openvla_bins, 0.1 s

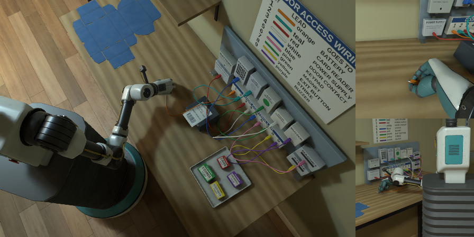R -65 -188 1365, -3 -24 97, 99 -12 0, 2, tips 17 35 123, 16 59 124, 6 44 67, -10 41 60, -22 40 54. Base. Camera 1216, -5 -36 -93

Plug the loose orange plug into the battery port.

128 128 128 128 128 128 0 128 129 129 128 127 128 128 129 128 128 129 127 128 128 127 128 128 128
